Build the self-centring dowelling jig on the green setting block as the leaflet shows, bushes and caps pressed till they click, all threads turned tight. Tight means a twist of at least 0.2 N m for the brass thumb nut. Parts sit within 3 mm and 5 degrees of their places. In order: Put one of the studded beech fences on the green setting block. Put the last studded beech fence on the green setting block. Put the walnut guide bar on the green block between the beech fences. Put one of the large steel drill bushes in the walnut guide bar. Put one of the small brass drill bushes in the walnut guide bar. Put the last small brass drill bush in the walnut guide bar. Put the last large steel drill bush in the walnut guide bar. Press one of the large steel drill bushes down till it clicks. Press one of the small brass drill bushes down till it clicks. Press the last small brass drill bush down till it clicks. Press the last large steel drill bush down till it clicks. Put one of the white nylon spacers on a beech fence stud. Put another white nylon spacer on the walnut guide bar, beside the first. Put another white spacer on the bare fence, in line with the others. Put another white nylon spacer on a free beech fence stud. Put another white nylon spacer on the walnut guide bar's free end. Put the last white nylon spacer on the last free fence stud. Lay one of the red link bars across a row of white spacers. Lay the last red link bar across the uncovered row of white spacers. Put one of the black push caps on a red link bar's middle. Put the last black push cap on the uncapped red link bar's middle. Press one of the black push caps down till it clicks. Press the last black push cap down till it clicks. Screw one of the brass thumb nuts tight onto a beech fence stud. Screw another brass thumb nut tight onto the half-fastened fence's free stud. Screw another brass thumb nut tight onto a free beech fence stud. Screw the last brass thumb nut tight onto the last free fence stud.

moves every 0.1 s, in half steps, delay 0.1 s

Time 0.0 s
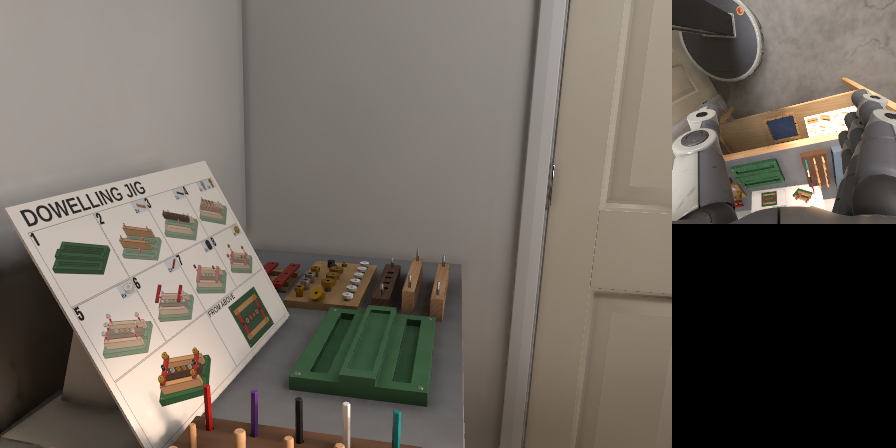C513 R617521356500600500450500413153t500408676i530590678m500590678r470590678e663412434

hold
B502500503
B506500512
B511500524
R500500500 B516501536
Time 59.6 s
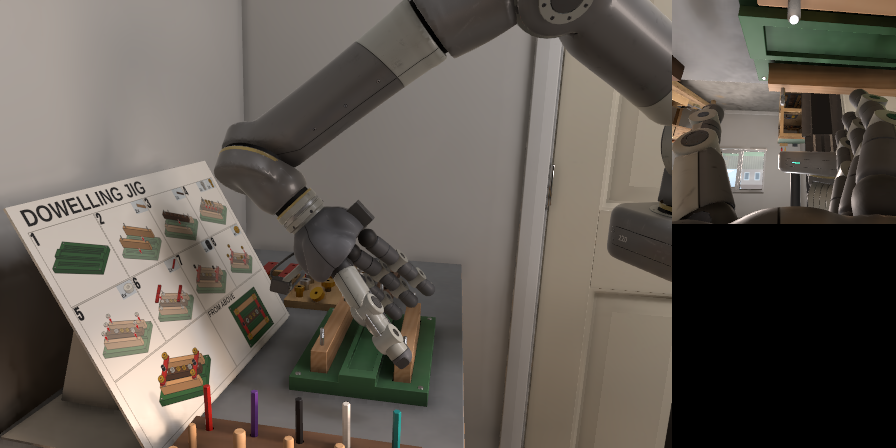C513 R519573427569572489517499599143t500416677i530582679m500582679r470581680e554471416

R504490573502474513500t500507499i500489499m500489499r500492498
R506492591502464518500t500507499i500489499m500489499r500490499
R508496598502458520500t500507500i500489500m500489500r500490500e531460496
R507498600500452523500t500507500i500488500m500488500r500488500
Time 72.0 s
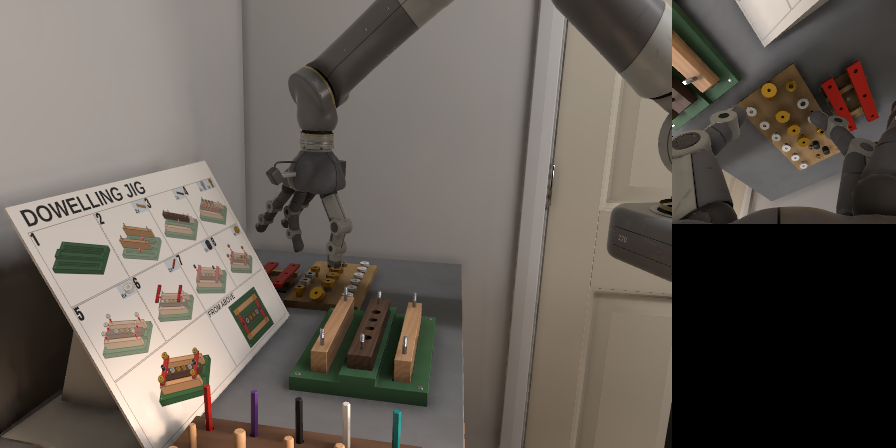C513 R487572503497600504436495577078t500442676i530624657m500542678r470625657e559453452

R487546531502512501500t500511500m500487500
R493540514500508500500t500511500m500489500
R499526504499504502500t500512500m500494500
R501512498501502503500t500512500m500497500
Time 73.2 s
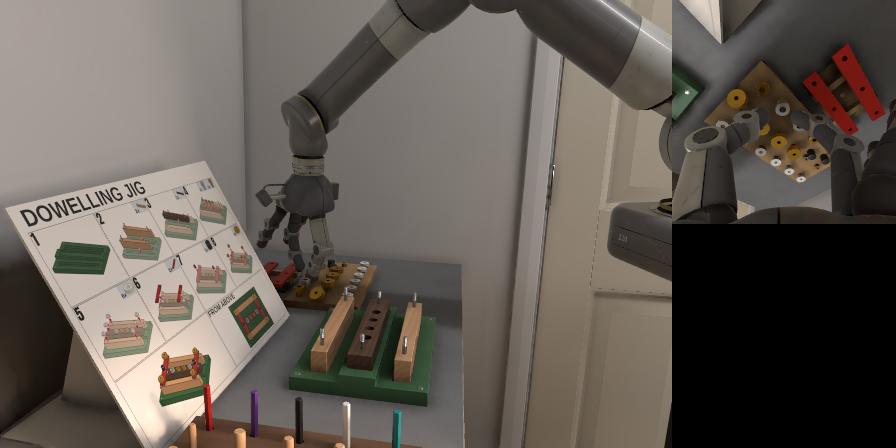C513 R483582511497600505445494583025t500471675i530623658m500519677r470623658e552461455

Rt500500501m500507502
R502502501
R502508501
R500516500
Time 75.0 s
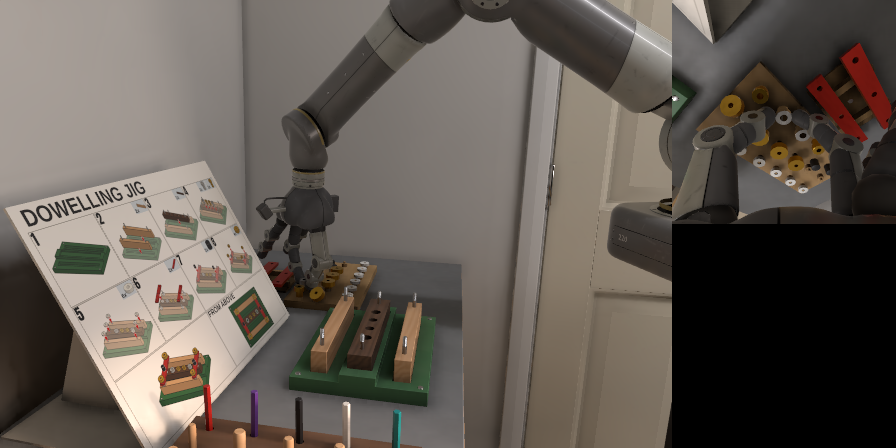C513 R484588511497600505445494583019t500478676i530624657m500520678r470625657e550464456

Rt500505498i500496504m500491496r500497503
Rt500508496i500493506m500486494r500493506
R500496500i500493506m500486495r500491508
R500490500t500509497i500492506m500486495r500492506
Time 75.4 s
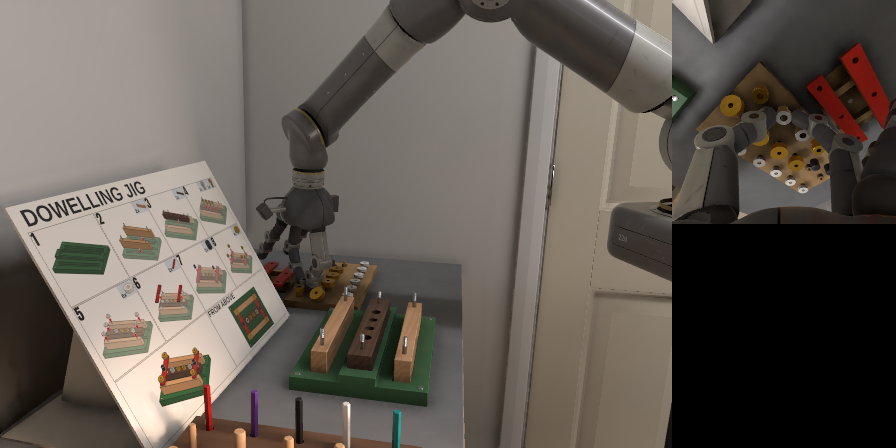C513 R484588511497600505445494583017t500479676i530621660m500518678r470622659e550464456

R500482500i500492506r500492506
R500478500i500492506m500486495r500493505
R503466499500498500500i500492505r500497502
R505450493500492500500i500492505
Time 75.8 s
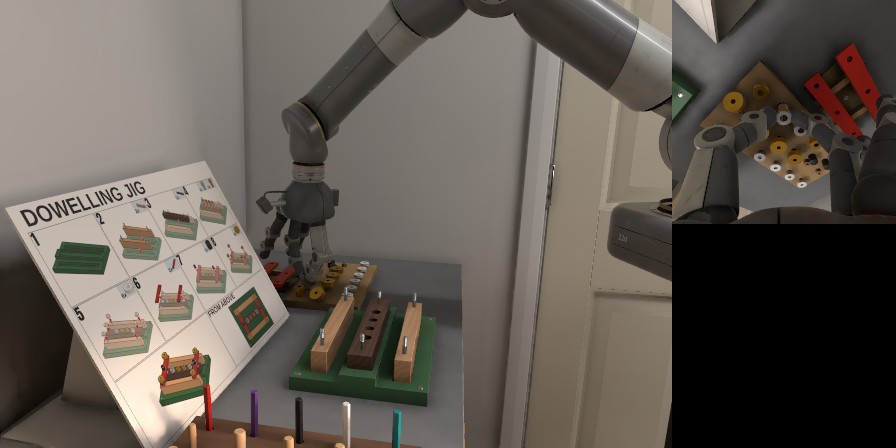C513 R484584511497600505445494583016t500479676i530611668m500518677r470608671e552461455

R507440486500486500500i500492505r500501499
R513442475498482499500i500492505
R521450465499480497500
R529464453501478498500
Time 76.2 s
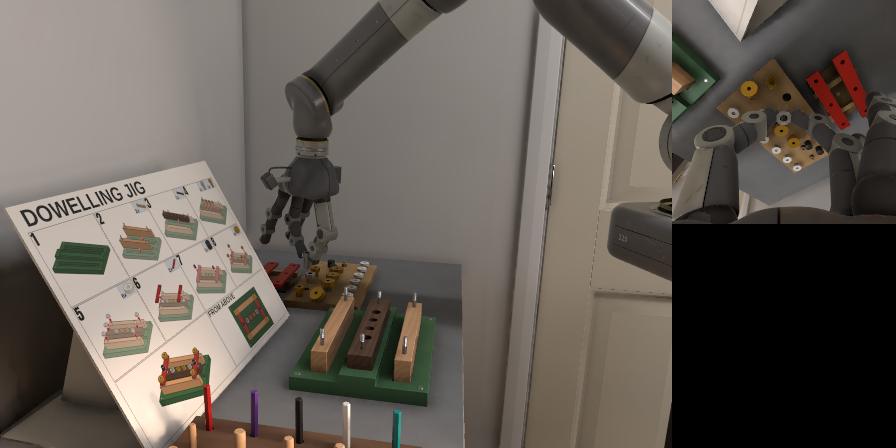C513 R485573507496600504437494578016t500479676i530603673m500518677r470604673e557454454

R538476439500474500500
R545488427500468500500
R550496418501462498500
R552500412501460498500
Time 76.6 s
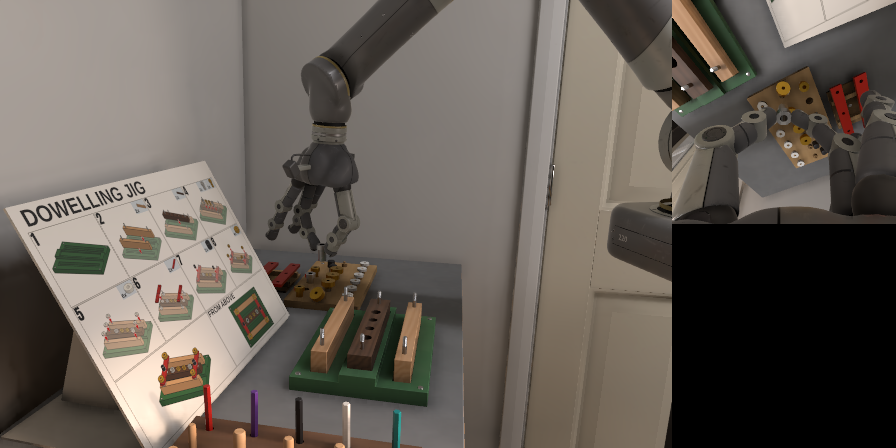C513 R494567494495600503423494563016t500479676i530599675m500518677r470603674e567444449

R553500411499460497500
R554500413499462497500
R553504415500466500500
R549512422500472500500
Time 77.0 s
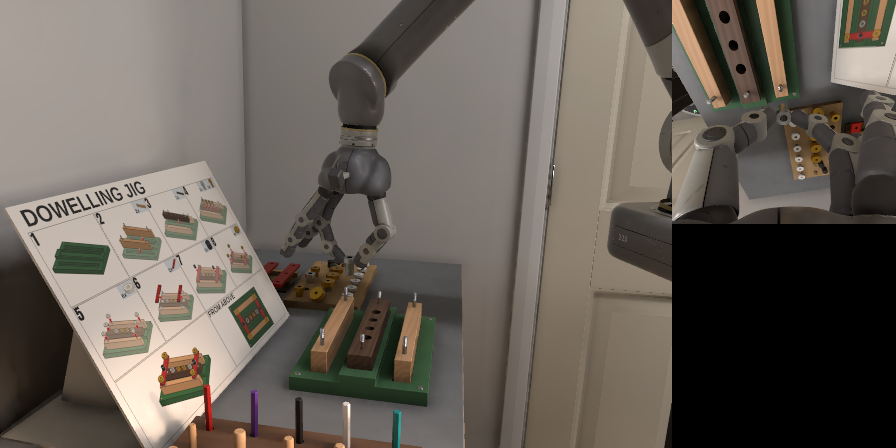C513 R505567475495600502407494536016t500479676i530599675m500518677r470603674e580435444

R537518437499480497500
R522522463499488497500
R510520484
hold
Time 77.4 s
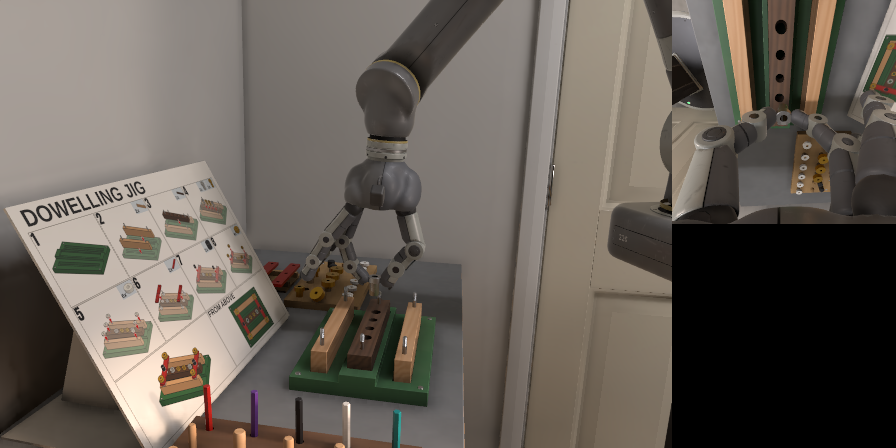C513 R514571461494600502402494521016t500479676i530599675m500518677r470603674e585432442

R500502500
hold
hold
R500506500
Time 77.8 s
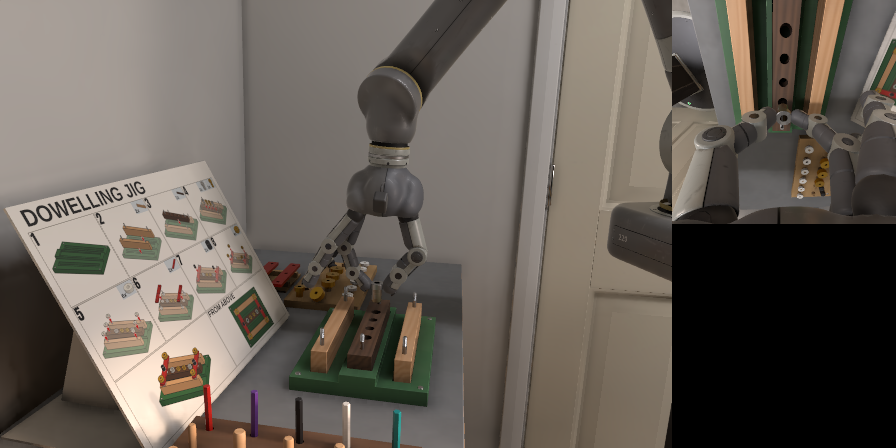C513 R514572461495600501402495520016t500479676i530599675m500518677r470603674e585433442

R500516500
R500522500
R500524500
R500522500
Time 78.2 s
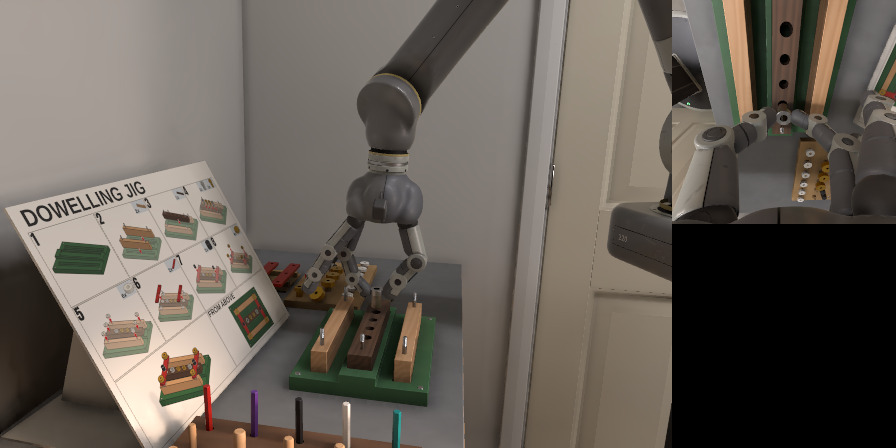C513 R514575461495600501402495521016t500479676i530599675m500518677r470603674e582434441

R500520500
R500518500
R500514500
R500508500
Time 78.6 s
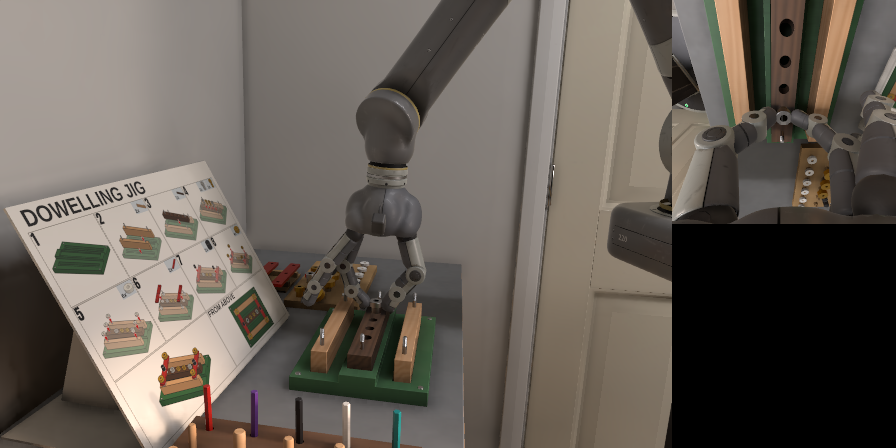C513 R514580461495600501402495521016t500479676i530599675m500518677r470603674e579436441

hold
hold
Rt500507498m500490497r500504497
Rt500502499m500496499r500502499
Rt500499500m500501500r500501500
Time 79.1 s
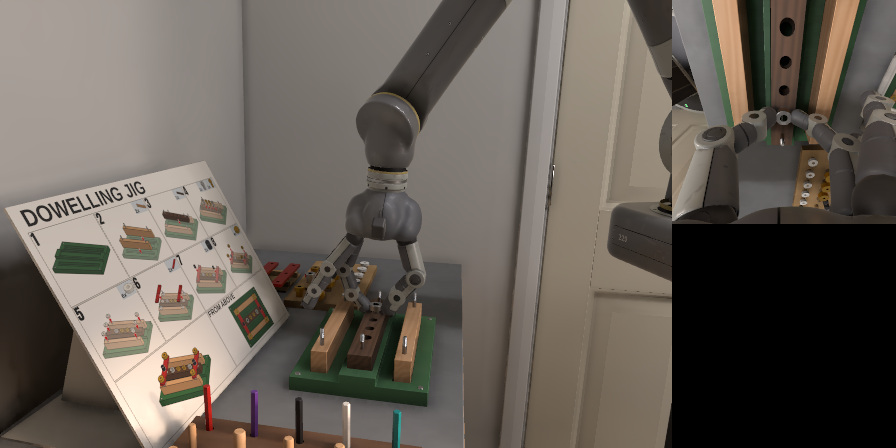C513 R514581461495600501402495521016t500479676i530599675m500518678r470602674e578436441

Rt500498500m500502500
Rt500496500m500503500
Rt500496500m500503500r500499500
Ri500505497r500504498
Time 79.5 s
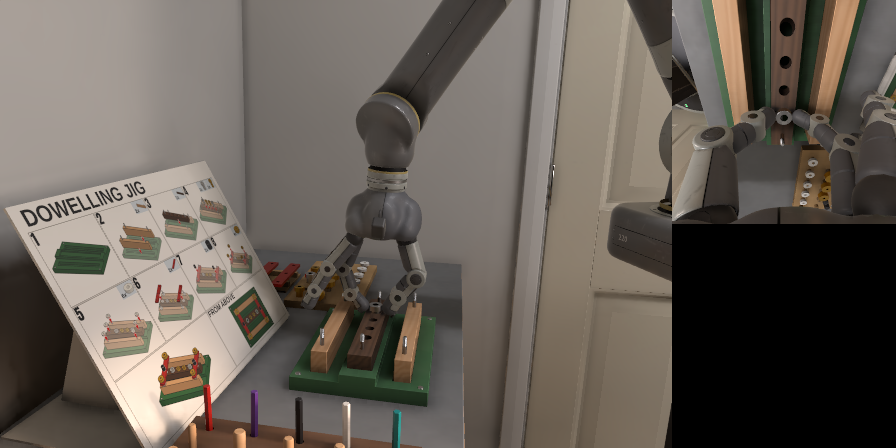C513 R514581461495600501402495521021t500477676i530599675m500521678r470603674e578436441

Rr500503499
R500498500i500513492m500501500r500511493
R500488500i500514490m500501500r500511492
R499476502i500514490m500501500r500507495e515492495
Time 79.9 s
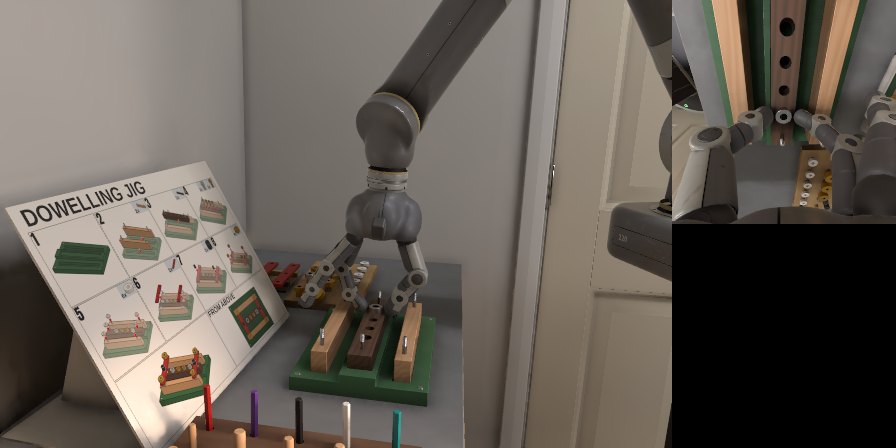C513 R514581461495600501402495521026t500474676i530605672m500523678r470607671e579436441

R495468513498502499500i500513490m500501500r500512491e515492499
R489466530500508500500t500499500i500509493e510494508
R479472558500516500500i500506495
R470482579500520500500
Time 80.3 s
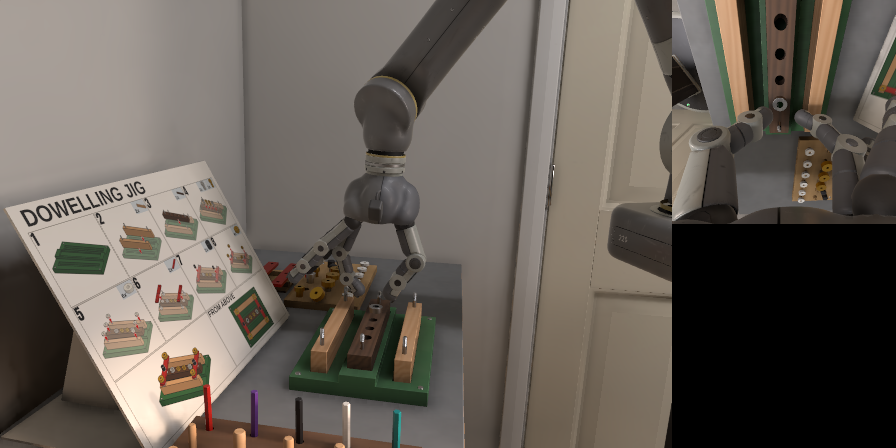C513 R513575464495600501403495523027t500474676i530622660m500524678r470617664e582435442

R464492591501526498500r500505496
R464498595500530500500i500501499r500505496
R464500595500532500500
R463498597500534500500r500502498
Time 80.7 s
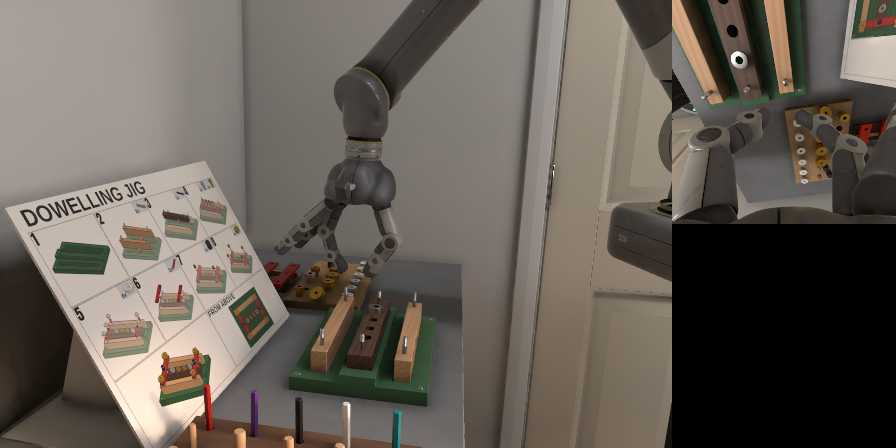C513 R505572483496600502409495541028t500473676i530624657m500524678r470622659e575438447

R462500595502534501500r500502498
R464502595501534503500
R464500595501532503500r500503497
R465500594502530501500
